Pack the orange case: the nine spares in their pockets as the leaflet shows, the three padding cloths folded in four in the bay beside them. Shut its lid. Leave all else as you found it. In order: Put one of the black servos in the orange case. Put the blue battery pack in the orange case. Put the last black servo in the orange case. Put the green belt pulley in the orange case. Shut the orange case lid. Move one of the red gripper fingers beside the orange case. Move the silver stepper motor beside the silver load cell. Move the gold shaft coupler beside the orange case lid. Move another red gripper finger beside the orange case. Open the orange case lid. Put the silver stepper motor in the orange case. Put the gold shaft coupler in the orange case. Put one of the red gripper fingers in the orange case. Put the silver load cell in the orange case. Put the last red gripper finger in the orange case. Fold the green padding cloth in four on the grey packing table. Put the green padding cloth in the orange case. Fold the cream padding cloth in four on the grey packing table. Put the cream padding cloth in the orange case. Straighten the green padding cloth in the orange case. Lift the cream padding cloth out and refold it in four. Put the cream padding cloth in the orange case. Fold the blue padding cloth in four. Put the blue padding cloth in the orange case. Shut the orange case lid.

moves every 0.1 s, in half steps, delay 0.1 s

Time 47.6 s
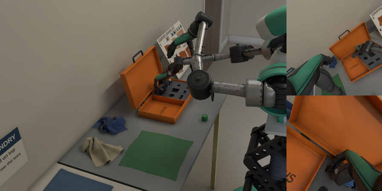C531 R511747675499600500410500543015t515529624i524559625m506559625r490543556l478542551e616683654 L535662612500600501591501459096t515512623i521394624m504394625r487393622l472396602e544656528

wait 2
R500500500
Rt501508498i499497499m500497499
Rt500501500i500499500m500499500
Rt500499500i500501500m500501500
Rt500499500i500502500m500502500
Rt500498500i500502500m500503500
Rt500498500i500503500m500503500
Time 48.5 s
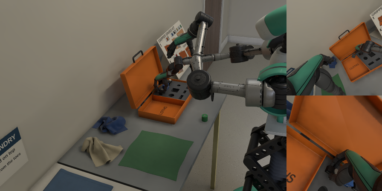C531 R511747675499600500410500543019t515527624i524560625m506561625r490543556l478542551e616683654 L535662612500600501591500459096t515512623i521394624m504394625r487393622l472396602e544656528

Rt500494500i500508500m500508500r500498502l500499501
Rt500496500r500499504l501497503
Rt500499500l501498506
Rm500502500r500499506l501499504
